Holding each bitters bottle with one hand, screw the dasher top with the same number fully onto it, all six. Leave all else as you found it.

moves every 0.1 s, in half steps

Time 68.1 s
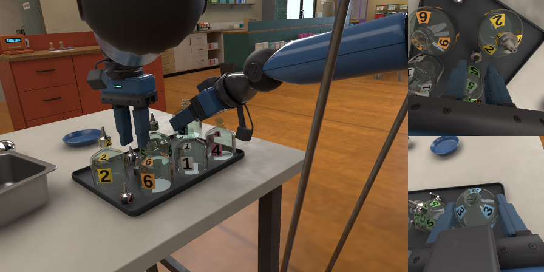C520 R486549418432552552560500580064e585492342 L464550391500600500409500542031e489491315

L499480498500410500500
L499492498500392500500
L500494500500390500500
L500496500500390500500
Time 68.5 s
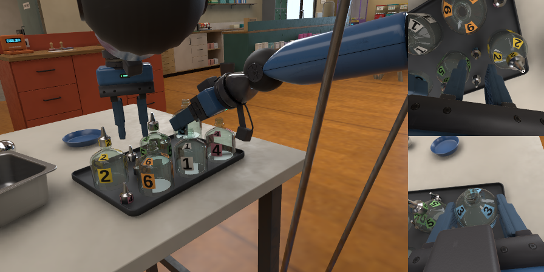C520 R486549418432552552560500580064e585492342 L464547391500600500405500468031e489491315

L500498500500390500500
L500502500500390500500
L500506500500390500500
L500506500500390500500
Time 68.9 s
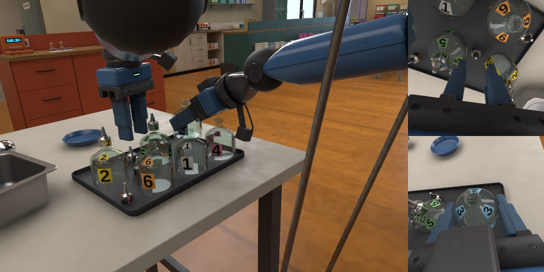C520 R486549418432552552561500580064e585492342 L464548391500600500461500408031e489491315

L500506500500390500500
L500506500500390500500
L500508500500394500500
L500516500500408500500
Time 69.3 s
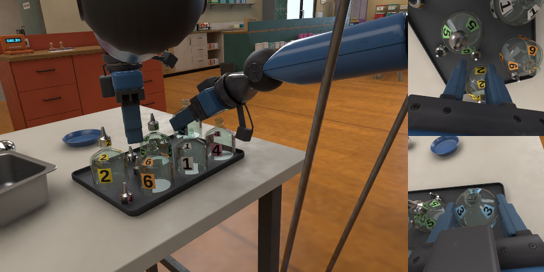C520 R486549418432552552560500580064e585492342 L464549391500600500542500409031e489491315

L500528500500426500500
L500540500500458500500
L500548500
L500544500
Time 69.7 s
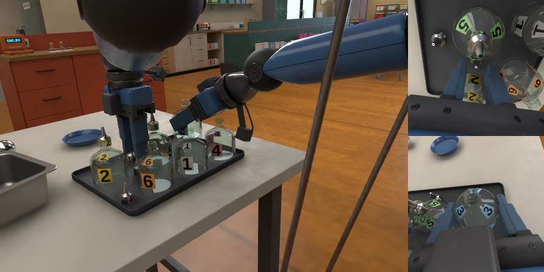C520 R486549418432552552561500580064e585492342 L464558391500600499570499429031e489491316

L500532500503500501469
L500516500
hold
L502500499
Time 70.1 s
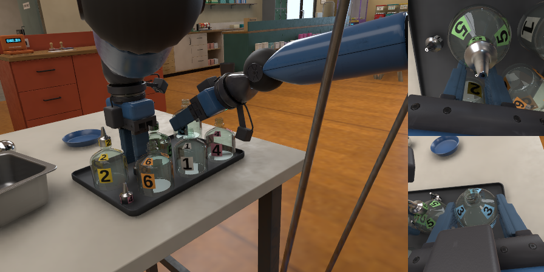C520 R486549418432552552560500580064e585492342 L463562391500600500571500429031e489491316

hold
hold
hold
hold
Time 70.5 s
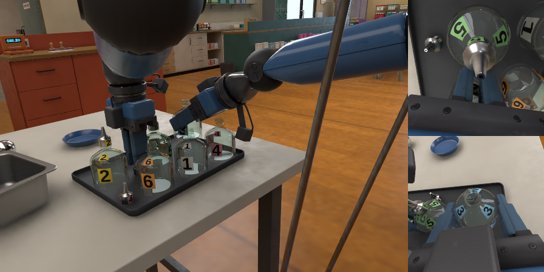C520 R486549418432552552560500580064e585492342 L464562391500600500570500429010e489491316

hold
hold
L499492498500498500500
L500462500500490500500
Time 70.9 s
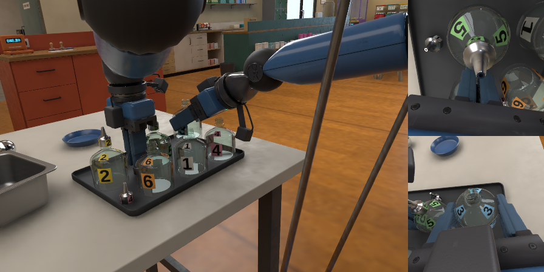C520 R486549418432552552560500580064e585492342 L464562391500600500571500429009e489491316

L500428500500480500500
L500402500498474501500
L503390501497470499500
L518396517499468498500
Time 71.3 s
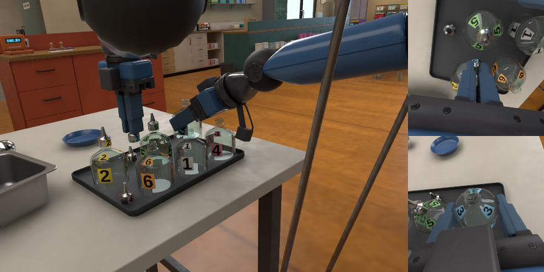C520 R486549418432552552560500580064e585492342 L464542391500600500583500444009e489491316

L538414538500468500500
L559450565498468501500
L572484580497468499500
L571498578499472498500
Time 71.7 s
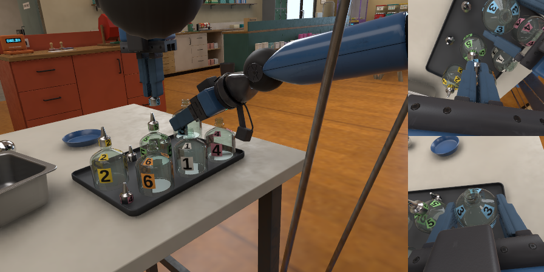C520 R486549418432552552561500580064e585492342 L475530404500600499594500466009e490488327

L561498566502476499500
L549498554502480499500
L538498538502484499500
L521500520
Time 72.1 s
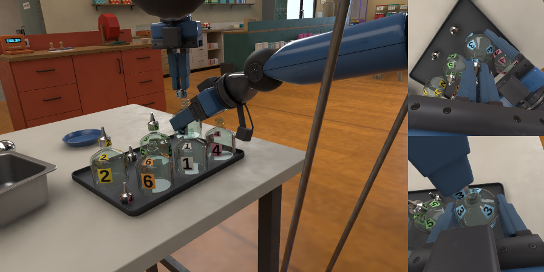C520 R486549419432552552561500580064e585492342 L487530416500600500598500481009e492484337

L506500506
hold
hold
hold
L499508498
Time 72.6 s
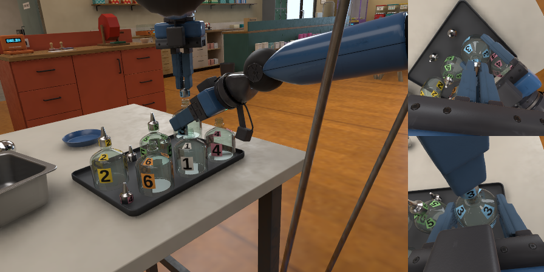C520 R486549418432552552560500580064e585492342 L488530417500600500598500482009e493483338

L499514498
L500516500
L500514500
L499508498
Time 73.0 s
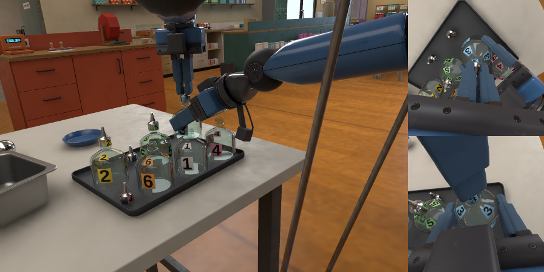C520 R486549418432552552560500580064e585492342 L488533417500600500598500482009e493483338

L499504498500508500500
L499502498500548500500
L499502498500594500500
L499502498500614500500
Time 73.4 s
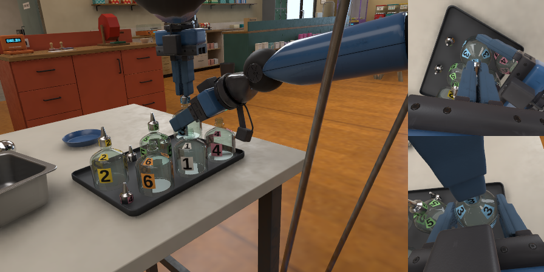C520 R486549418432553552560499580064e585492342 L488534417500600500585500448008e492484338

L499502498500618500500
L499502498501618502500
L499502498501618502500
L499502498498618501500
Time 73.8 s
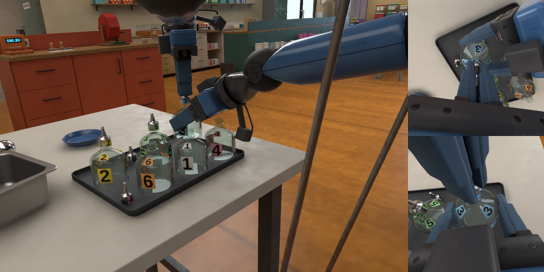C520 R486549418432552552560499580064e585492342 L488534417500600501512501401008e493484337

L499504498498618501500
L499502498500618500500
L499502498500618500500
L499502498500618500500
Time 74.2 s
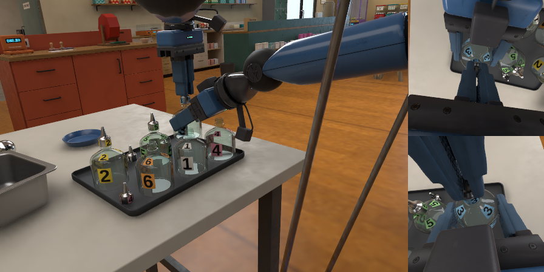C520 R486549419432553552560499580064e585492342 L488534417500600500430500428008e492483338

L499502498500618500500
L499502498501618502500
L500502500501618502500
L502504499500618500500
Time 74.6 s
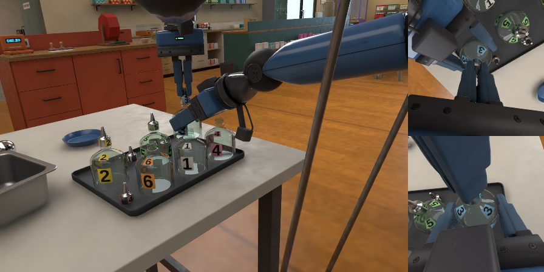C520 R486549418432552552561500580064e585492342 L488534417500600500400500510008e493484338

L502502499500618500500
L499502498500618500500
L499502498500618500500
L501502497500618500500
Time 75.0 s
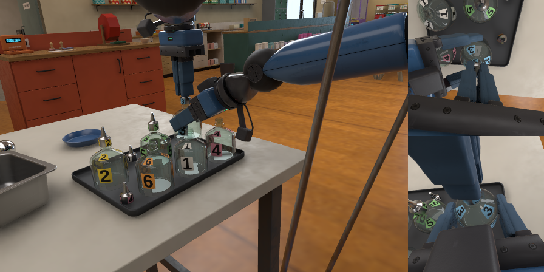C520 R486549418432552552561500580064e585492342 L487534417500600500446500584008e492483338

L501502497501618502500
L502502499500618500500
L502502499500618500500
L499502498500618500500
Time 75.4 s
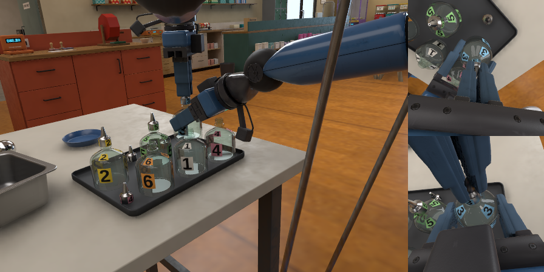C520 R486549418432552552561500580064e585492342 L488534417500600500532500595008e493483338

L499502498500618500500
L501502497500616500500
L501502497500608500500
L501502497500568500500
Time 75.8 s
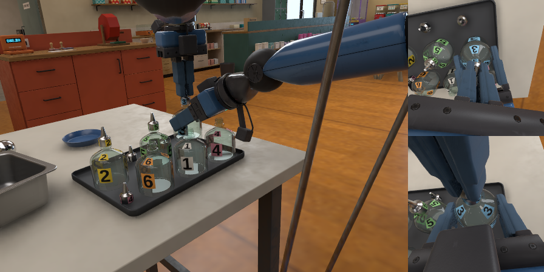C520 R486549418432552552560499580064e585492342 L488534417500600500593500537008e493484338

L499502498500524500500
hold
hold
L501502497498498501523
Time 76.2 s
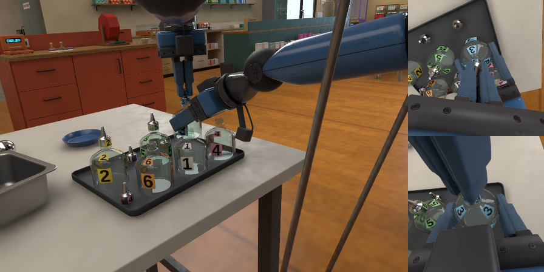C520 R486549418432552552560499580064e585492342 L488534417500600500596500526008e492484337

hold
L501502497500500500500
hold
hold
hold
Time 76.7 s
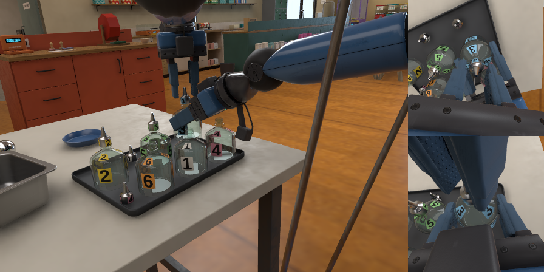C520 R486549419432552552561500580064e585492342 L488535417500600500596500526031e493484337

L500498500500490500500
L500500500500450500500
L500502500500406500500
L500504500500386500500
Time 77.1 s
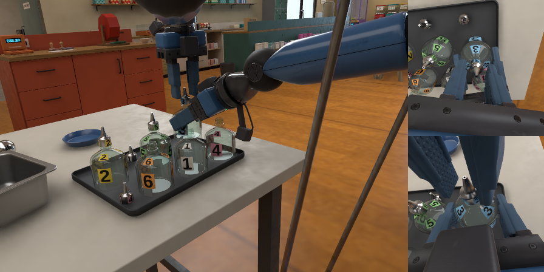C520 R486549418432552552561500580064e585492342 L488535417500600500580500560031e493484337

L500504500500384500500
L500502500500384500500
L500502500500382500500
L500502500500382500500
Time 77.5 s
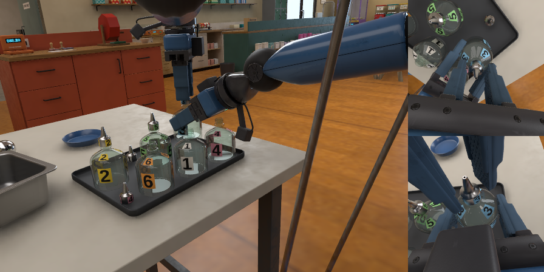C520 R486549418432552552560500580064e585492342 L488536417500600500503500600031e493484337

L502504499500384500500
L501504497500384500500
L499504498500384500500
L500502500500384500500
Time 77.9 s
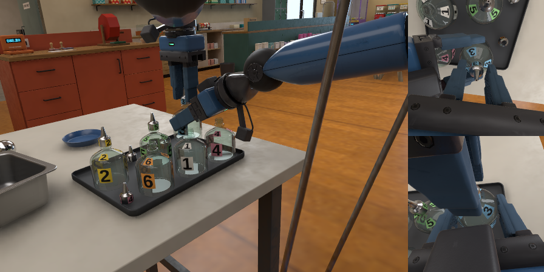C520 R486549418432552552560500580064e585492342 L488537417500600500424500565031e493484337

L500502500500382500500
L500504500500382500500
L500504500500384500500
L500502500500384500500
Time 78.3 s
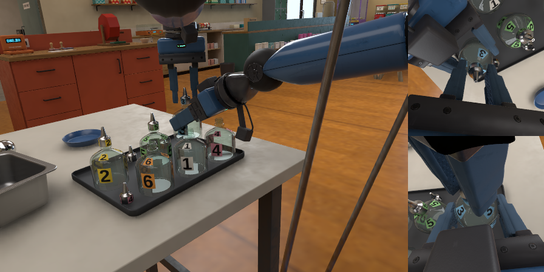C520 R486549418432552552561500580064e585492342 L488538417500600500402500481031e493484337

L500502500500390500469
L499502498500432500500
L499500498500478500500
hold
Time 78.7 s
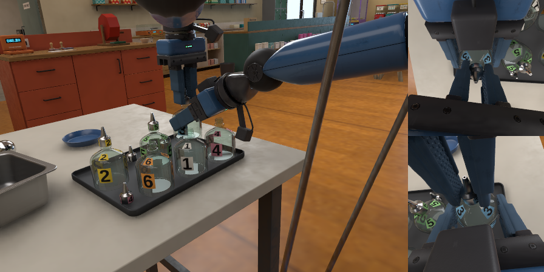C520 R486549418432552552560499580064e585492342 L488538417500600500425500434021e493484337

L500498500500500500500
hold
L500498500500508500500
L501500497500550500500
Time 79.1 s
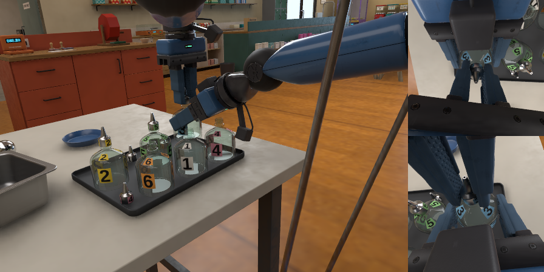C520 R486549418432552552561500580064e585492342 L488538417500600500420500440021e493484338

L501500497500594500500
L499500498500614500500
L500498500500616500500
L500500500500616500500
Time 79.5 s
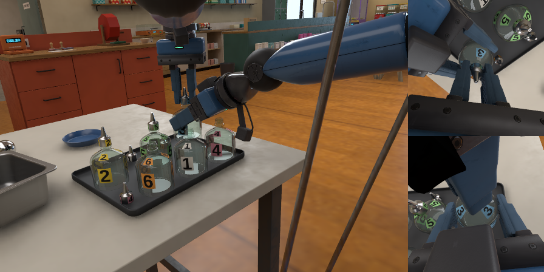C520 R486549418432552552560499580064e585492342 L488538417500600500402500521021e493484337

L500500500500618500500
L499500498500618500500
L499498498500616500500
L501500497500616500500
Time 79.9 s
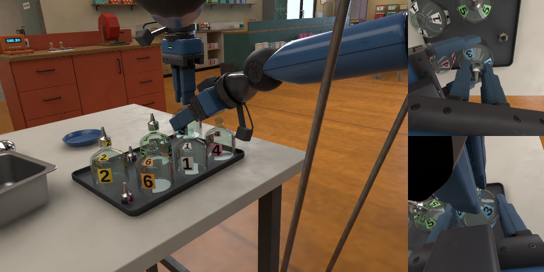C520 R486549418432552552560499580064e585492342 L488538417500600500455500589021e493484337

L501500497498618501500
L499500498498618501500
L500498500500616500500
L500500500500616500500
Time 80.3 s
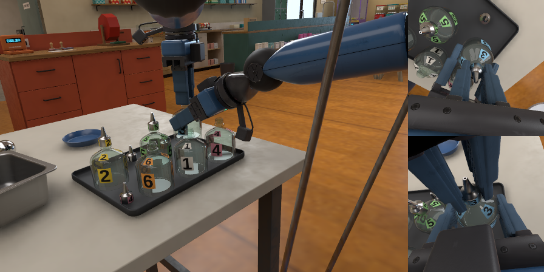C520 R486549418432552552560500580064e585492342 L488538417500600500542500591021e493484337

L499500498500618500500
L499500498500618500500
L499500498500608500510
L499498498500568500507
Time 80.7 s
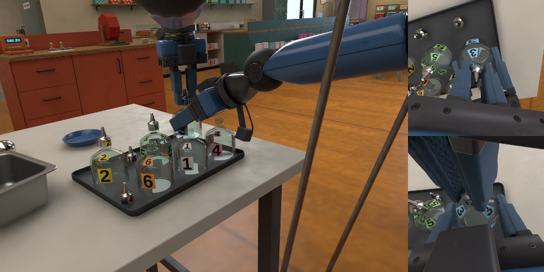C520 R486549418432552552560499580064e585492342 L488539417500600500595500531021e493484337

hold
hold
hold
L502500499
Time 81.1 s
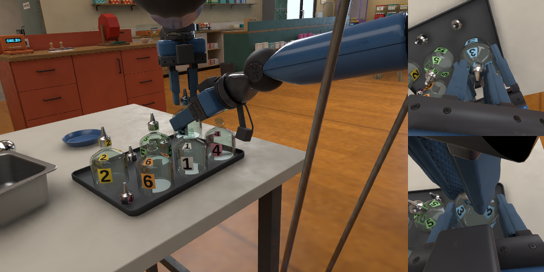C520 R486549418432552552561500580064e585492342 L487538417500600500596500527028e492484337

L502500499500492500500
L500500500500450500500
L500500500500406500500
L500498500500388500500
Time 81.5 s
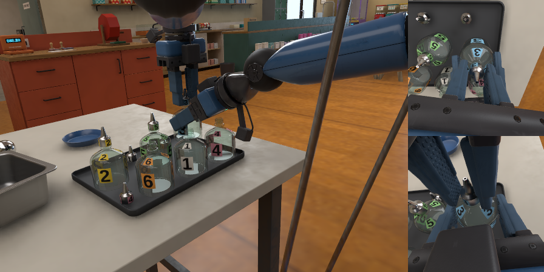C520 R486549418432552552561500580064e585492342 L488539417500600500573500569028e493484337

L500498500500384500500
L500500500500384500500
L500500500500384500500
L502498499498382501500
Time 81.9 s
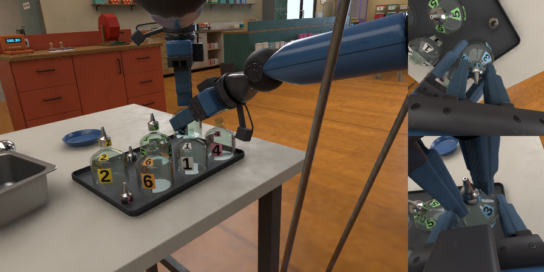C520 R486549418432552552560500580064e585492342 L487539417500600500492500600028e493484337

L502498499500382500500
L500500500500384500500
L500500500500384500500
L500498500500384500500
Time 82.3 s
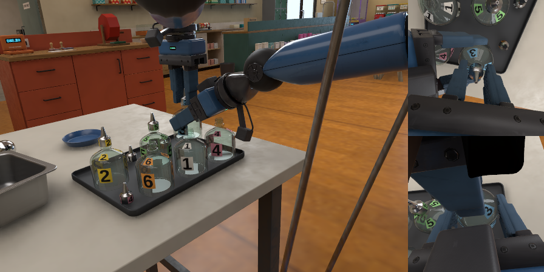C520 R486549418432552552560500580064e585492342 L488539417500600500417500556028e493484337

L499500498500384500500
L499500498500382500500
L500500500500382500500
L500498500500384500500
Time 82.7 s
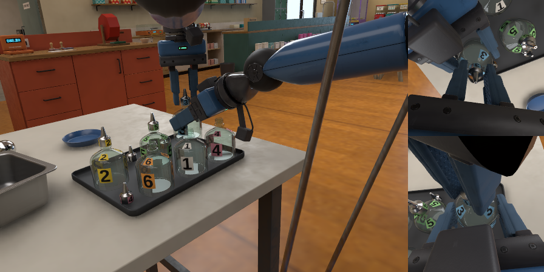C520 R486549418432552552560500580064e585492342 L487539417500600500405500470028e493484337

L500498500500392500472
L500500500500432500500
hold
hold
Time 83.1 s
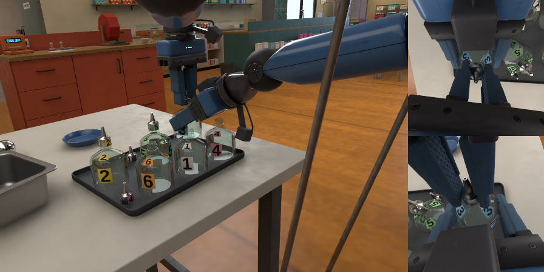C520 R486549418432552552560500580064e585492342 L488539417500600500424500435022e493484338

L499498498500500500500
hold
L501498497500508500500
L502500499500550500500
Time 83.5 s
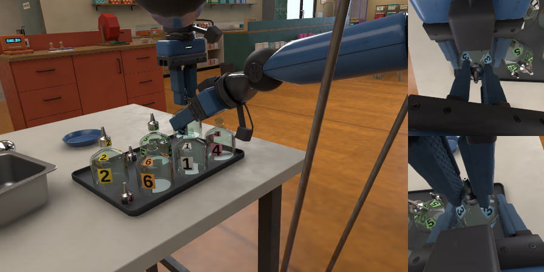C520 R486549418432552552560499580064e585492342 L488539417500600500420500440021e493484337

L500500500500594500500
L500498500500614500500
L499498498500616500500
L501500497500616500500
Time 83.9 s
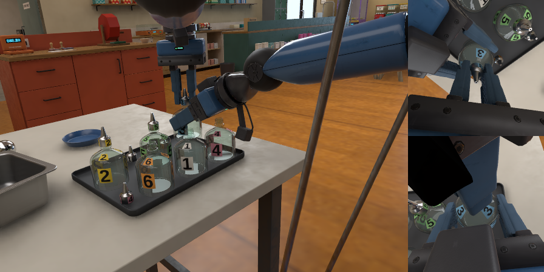C520 R486549418432552552560499580064e585492342 L488539417500600500402500521021e493484337

L501500497500616500500
L499500498500618500500
L499498498500618500500
L500498500498616501500
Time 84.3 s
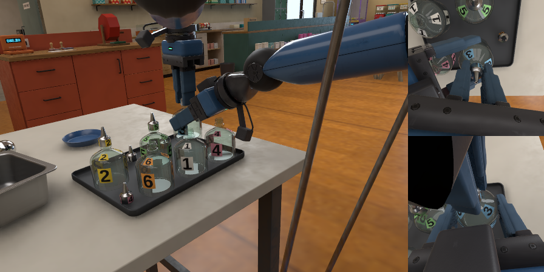C520 R486549418432552552560499580064e585492342 L488539417500600500456500590021e493484337

L499500498498616501500
L499500498500618500500
L499500498500618500500
L499498498500616500500
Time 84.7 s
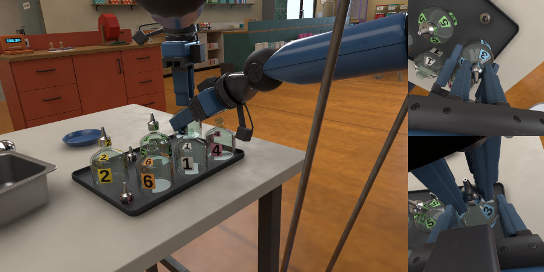C520 R486549418432552552560500580064e585492342 L488539417500600500542500591021e493484337

L499498498500616500500
L499500498500618500500
L499500498498610501500
L499500498498570501500
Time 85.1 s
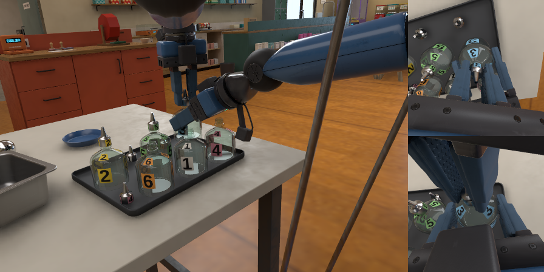C520 R486549419433552552561499579064e585492342 L488539417500600500595500532022e493484337

hold
hold
R499498498
R499498498498498501510
